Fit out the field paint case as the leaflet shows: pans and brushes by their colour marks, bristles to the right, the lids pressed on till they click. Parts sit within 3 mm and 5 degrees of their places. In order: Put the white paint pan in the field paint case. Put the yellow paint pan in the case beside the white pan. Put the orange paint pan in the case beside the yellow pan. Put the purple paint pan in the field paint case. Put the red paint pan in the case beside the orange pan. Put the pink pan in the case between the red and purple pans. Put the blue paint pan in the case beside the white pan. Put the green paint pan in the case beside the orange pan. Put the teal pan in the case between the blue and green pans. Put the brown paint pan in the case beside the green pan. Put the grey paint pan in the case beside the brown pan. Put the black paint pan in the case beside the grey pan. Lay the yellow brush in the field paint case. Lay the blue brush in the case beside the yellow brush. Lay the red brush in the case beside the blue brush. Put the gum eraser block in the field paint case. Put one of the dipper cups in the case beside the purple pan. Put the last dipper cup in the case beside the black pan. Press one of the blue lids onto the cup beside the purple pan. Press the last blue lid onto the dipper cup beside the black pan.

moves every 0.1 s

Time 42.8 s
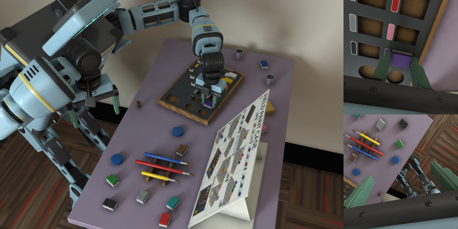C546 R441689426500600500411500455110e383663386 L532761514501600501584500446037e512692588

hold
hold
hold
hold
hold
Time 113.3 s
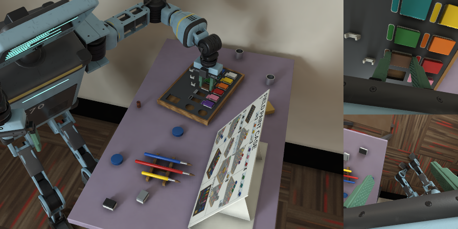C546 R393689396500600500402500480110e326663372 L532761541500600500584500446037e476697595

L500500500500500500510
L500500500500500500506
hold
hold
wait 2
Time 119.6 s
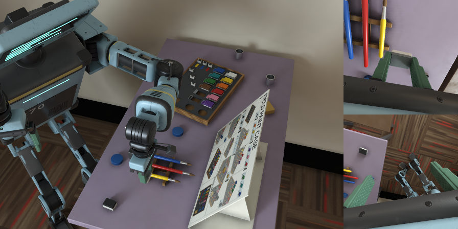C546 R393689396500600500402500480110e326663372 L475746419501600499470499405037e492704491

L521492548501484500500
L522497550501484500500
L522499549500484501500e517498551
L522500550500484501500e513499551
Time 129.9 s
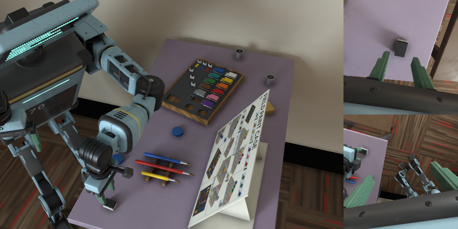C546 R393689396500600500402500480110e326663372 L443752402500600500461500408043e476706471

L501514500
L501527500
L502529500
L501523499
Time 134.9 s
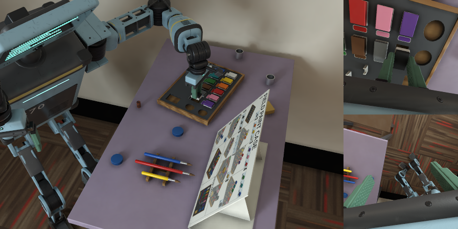C546 R393689396500600500402500480110e326663372 L520756522501600500446501416025e481697590

L500503500504500489500
L501502500504500488500
L501503500503500491500e500502501
L500504500
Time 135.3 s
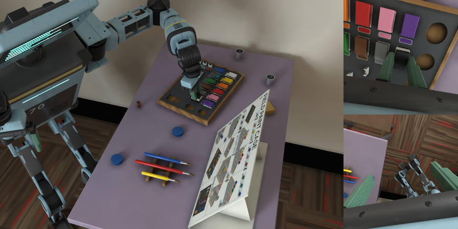C546 R393689396500600500402500480110e326663372 L520758522517598506447514416025e480697591

L500505500
L500505500
L500504500
L499502500
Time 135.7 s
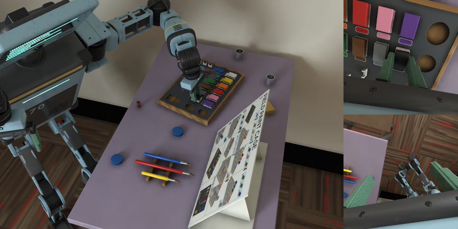C546 R393689396500600500402500480110e326663372 L520759522517598506447514416025e481698590

L496501499
L496501499499500502500
L499502500497500505500
L499503500496500508500
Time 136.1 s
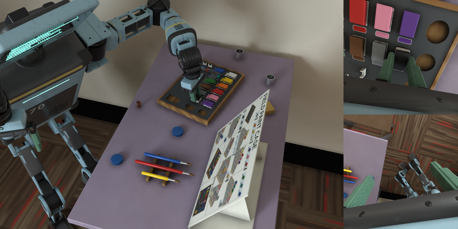C546 R393689396500600500402500480110e326663372 L520760522513599503447510416025e480698591

L500504500497500509500
L500505500497500509500
L500504500497500507500
L500502499498500504500
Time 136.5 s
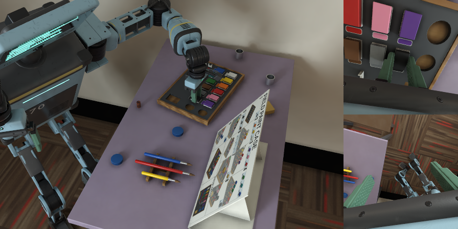C546 R393689396500600500402500480110e326663372 L520762522502600499446501416025e481698590

hold
hold
L499500499500500500510
L499500500500500500506
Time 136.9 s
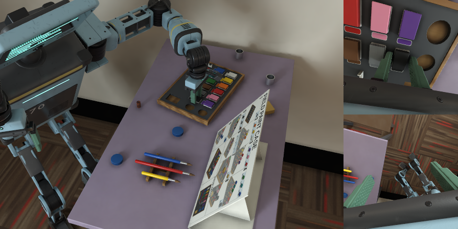C546 R393689396500600500402500480110e326663372 L520762522501600499446500416035e481698590

L500500500
hold
hold
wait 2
L500487500
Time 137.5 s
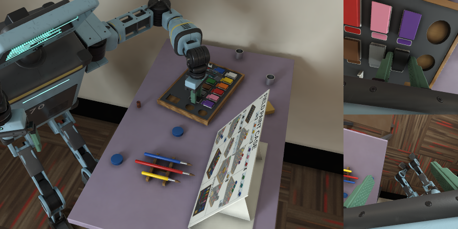C546 R393689396500600500402500480110e326663372 L520761522501600499446500416031e481698590

L499474499500500500505
L495467489500499500500
L490466477500497500500
L485475465501497500500
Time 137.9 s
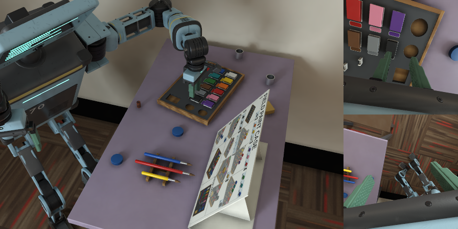C546 R393689396500600500402500480110e326663372 L517747515501600499449500414036e483698588

L482487457501497500500
L480495454500496500500e524506466
L480498453500496500500e523503463
L480499452500496500500e522505458
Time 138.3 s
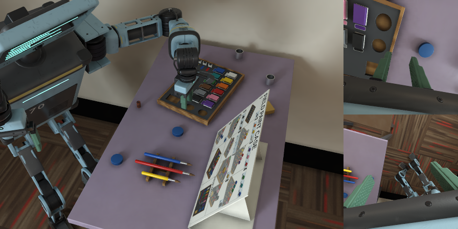C546 R393689396500600500402500480110e326663372 L508744495502600500454501411036e493701573

L480500453500496501500e519506458
L479501453500497501500
L479501453500497500500
L480501453500496500500
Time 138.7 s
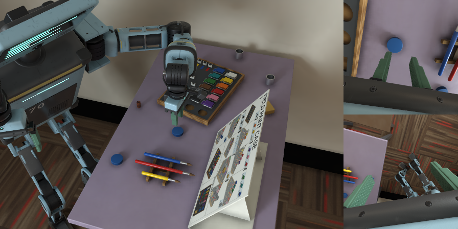C546 R393689396500600500402500480110e326662372 L499745474501600500459500409036e501704553

L480499453499496500500e508502451
L480500452499497500500e505500450
L480500453500497500500e502500450
L480500453500496500500
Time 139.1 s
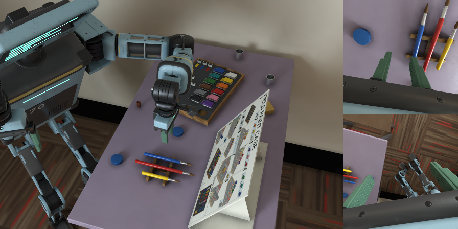C546 R393689396500600499402500480110e326663372 L491745456500600500463500407036e503704531

L480500453500496500500
L480500453499497500500
L480501455499497500500
L483501463500497500500
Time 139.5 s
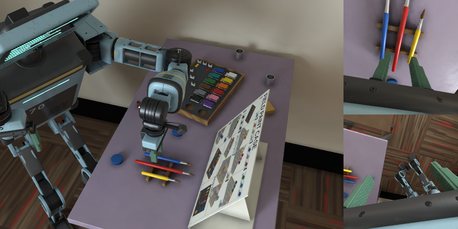C546 R393689396500600499402500480110e326663372 L481745433500600501469500405036e500704509

L488501472
L494500485
hold
hold
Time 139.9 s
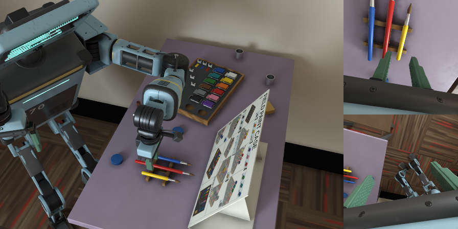C546 R393689396500600500402500480110e326663372 L478745428500600501470501405036e497704501

hold
L503512499499499500500
L506525498
L507534498
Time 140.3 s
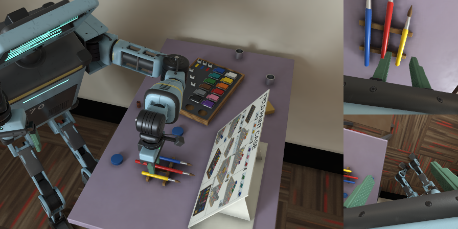C546 R393689396500600500402500480110e326663372 L480750427500600500470500404036e497707502

L506535498
L504530499
L502522500
L501512500
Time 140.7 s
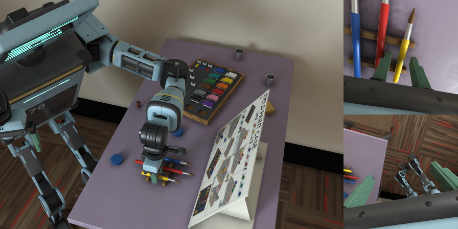C546 R393689396500600500402500480110e326663372 L482763427500600500470500404036e497713503

L500504500
hold
L500500500500499500464
L500500500
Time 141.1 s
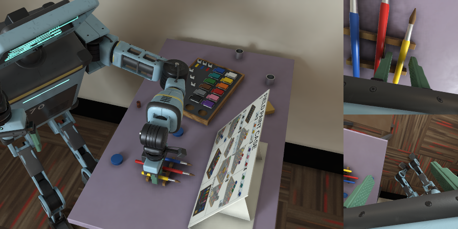C546 R393689396500600500402500480110e326663372 L482764427500600500471500404026e497714503

hold
hold
hold
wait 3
L500485500
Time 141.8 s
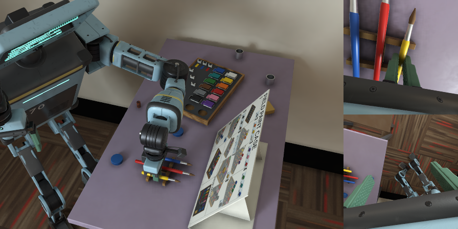C546 R393689396500600500402500480110e326663372 L482764427500600500471500404010e497714503

L500472500500499500500
L500470502500492500500
L501475505500485500500
L502479510500482500500
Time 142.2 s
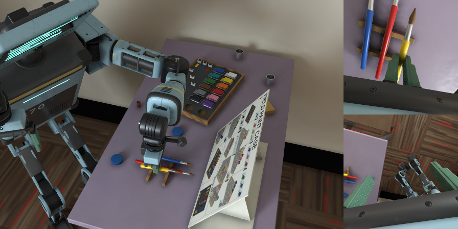C546 R393689396500600500402500480110e326663372 L482752428500600499483499401010e498708503

L504482515500481500500
L505486519500481500500
L505490521500481500500e507493521
L506493522500481500500
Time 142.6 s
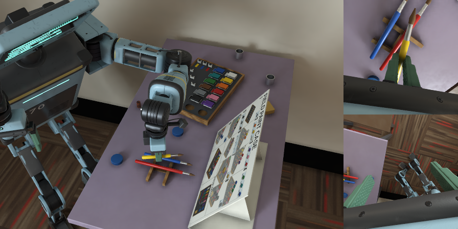C546 R393689396500600500402500480110e326663372 L484746435500600499512499401010e500705510

L506495523500481500500
L506498524500481500500
L506499524500482500500
L506499523500482500500
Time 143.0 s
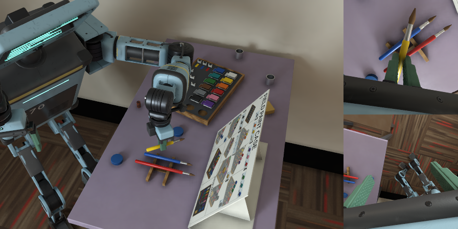C546 R393689396500600500402500480110e326663372 L486745446501600499540499408010e503705521

L506499523501481500500
L506500524501481501500
L506500524500481501500
L506500524500481500500
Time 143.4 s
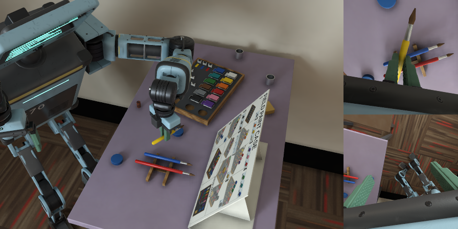C546 R393689396500600500402500480110e326663372 L489744456500600499565499424010e503705531

L506500523500482500500
L506500523500482500500
L506500523500481500500
L506501523500481500500
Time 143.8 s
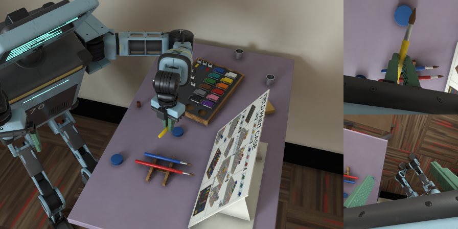C546 R393689396500600500402500480110e326663372 L492744467500600499584499445010e503705542

L506501523500482500500
L506500524501482500500
L506499524501481500500
L506500523500481500500
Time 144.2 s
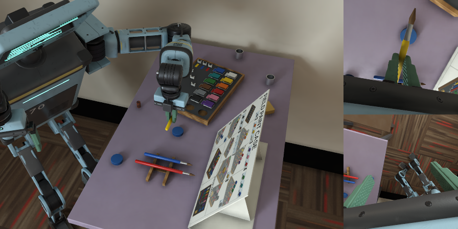C546 R393689396500600500402500480110e326663372 L495744477501600500596499471010e501705553

L506500523500481500500
L506500524500482500500
L506500524500482500500
L506500523500481500500
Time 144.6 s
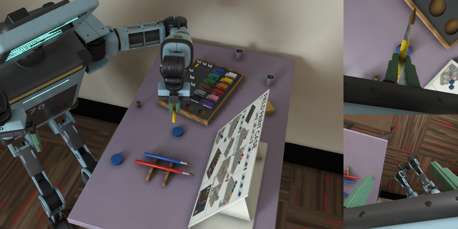C546 R393689396500600500402500480110e326663372 L497744487501600499600499499010e497703564

L506500523500481500500
L506500524500481500500
L506500524500481500500
L506500523500482500500
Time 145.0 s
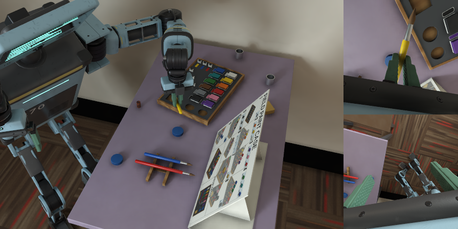C546 R393689396500600500402500480110e326663372 L500744498501600499596500528010e492702575

L506500523500482500500
L506500523500481500500
L506500524500481500500
L506500524500481500500
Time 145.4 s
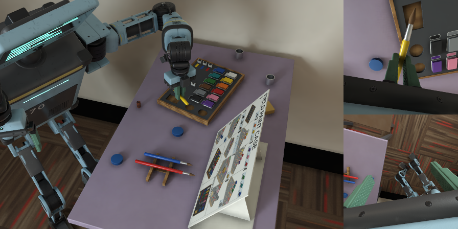C546 R393689396500600500402500480110e326663372 L503745508501600499584500554010e486699584

L507500523500481500500
L507500523500481500500
L506500524500482500500
L506500524500482500500
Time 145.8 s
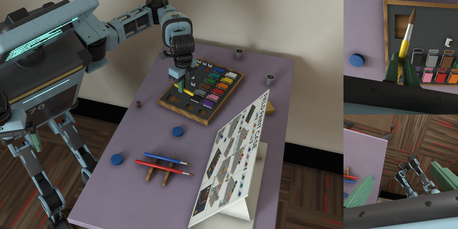C546 R393689396500600500402500480110e326663372 L505745517501600499567500574010e479696592

L506500523500481500500e486499513
L506500523501481500500
L506500523500481500500
L506501524500481500500
